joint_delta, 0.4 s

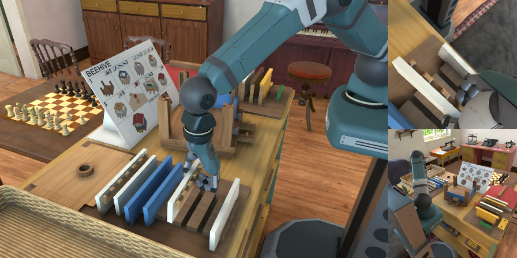R joints -53 46 77 57 -129, 442 455 123, 60 2 -80, -80 -4 -60, 13, tips 16 45 121, 23 71 95, 5 74 100. Torso joints 634. Base. Camera 192 964 611, 35 -77 -53, -91 -42 0

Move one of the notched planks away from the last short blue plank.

R488521522462509487t501510495i500497500m500498500 B500500500
